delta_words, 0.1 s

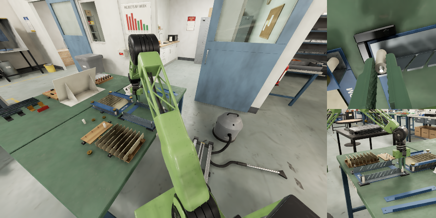R -252 587 913, 0 100 0, 91 0 -42, 15. Base. Camera 628, 0 60 80, 100 0 0

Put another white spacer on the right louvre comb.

R down 9 tipaway 0 close 14 B500500500
